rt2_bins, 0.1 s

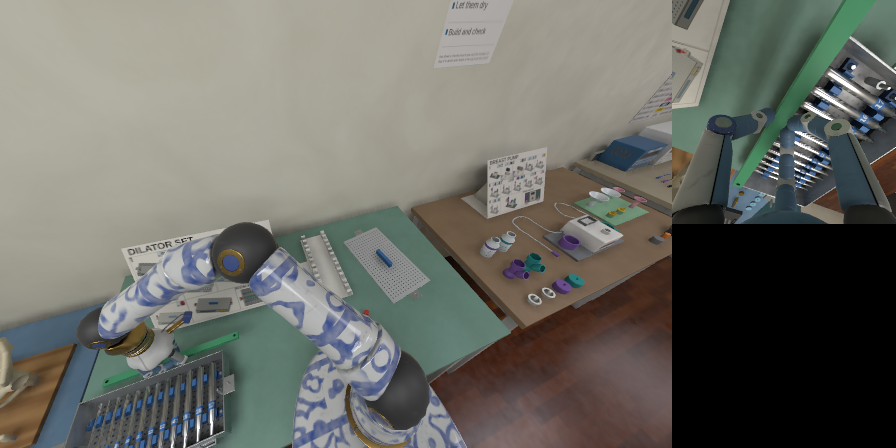R 334 470 90, 5 1 -100, -100 -1 -5, 12, tips 0 -20 146, 7 9 142, -7 9 142. Base. Camera 17 123 769, 67 -25 -70, -34 -94 0

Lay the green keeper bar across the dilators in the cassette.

0 111 138 130 128 127 129 255 128 128 128 129 127 128 128 128 128 128 128 128
